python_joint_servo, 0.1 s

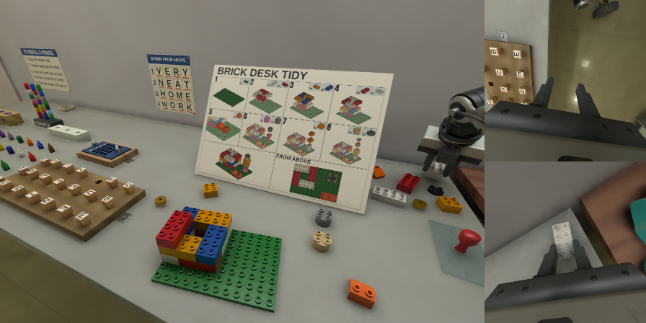R joints 92 50 -87 52 -110 75 45, 617 -505 33, 34 -30 -89, -65 -76 0, 30. L joints 128 81 -104 112 -75 110 -86, 340 379 122, 0 0 -100, -87 50 0, 44. Torso joints 217. Base. Head 0 30. Camera 131 0 335, 87 0 -50, 0 -100 0
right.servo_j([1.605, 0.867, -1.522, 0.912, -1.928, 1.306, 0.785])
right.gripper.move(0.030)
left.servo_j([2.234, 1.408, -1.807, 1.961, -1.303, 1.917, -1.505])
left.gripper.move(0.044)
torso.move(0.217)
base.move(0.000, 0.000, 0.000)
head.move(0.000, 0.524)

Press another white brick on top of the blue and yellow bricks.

right.servo_j([1.690, 0.937, -1.501, 1.073, -1.894, 1.447, 0.736])
right.gripper.move(0.000)
head.move(-0.002, 0.523)
